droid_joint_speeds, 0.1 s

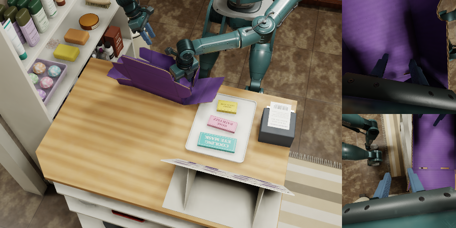R joints 75 91 -75 117 -66 76 -71, 354 -329 917, 5 45 -89, 99 6 9, 40. L joints 81 -16 -87 45 -95 86 -67, 485 -145 835, -6 -8 -100, -78 62 0, 50. Torso joints 324. Base. Camera 1457 164 2051, -54 -21 -82, -30 95 -4

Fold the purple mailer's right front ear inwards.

[-0.10, 0.30, -0.07, 0.24, 0.21, -0.34, 0.40, 0.63, 0.00, 0.00, 0.00, -0.01, 0.00, 0.00, -0.01, 0.54, 0.000, 0.000, 0.000, 0.00]
